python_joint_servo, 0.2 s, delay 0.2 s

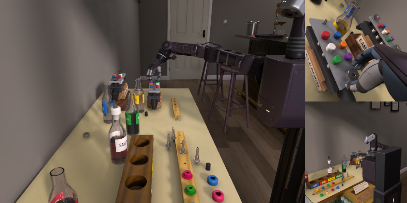R joints 106 68 -105 48 124 -71 -56, 521 -498 932, 0 0 -100, 86 51 0, 33, tips 12 16 105, 20 62 105, 5 62 105, -9 34 55, -18 33 50. Torso joints 549. Base. Camera 493 702 1245, 3 -94 -35, -100 -3 -1
arm.servo_j([1.842, 1.181, -1.826, 0.830, 2.169, -1.240, -0.970])
arm.gripper.move(0.033)
arm.move_thumb(0.012, 0.016, 0.105)
arm.move_index(0.020, 0.062, 0.105)
arm.move_middle(0.005, 0.062, 0.105)
arm.move_ring(-0.009, 0.034, 0.055)
arm.move_little(-0.018, 0.033, 0.050)
torso.move(0.549)
base.move(0.000, 0.000, 0.000)

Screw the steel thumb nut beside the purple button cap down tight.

arm.servo_j([1.837, 1.192, -1.829, 0.850, 2.160, -1.216, -0.942])
arm.gripper.move(0.021)
arm.move_thumb(0.012, 0.023, 0.104)
arm.move_index(0.020, 0.058, 0.105)
arm.move_middle(0.005, 0.057, 0.105)
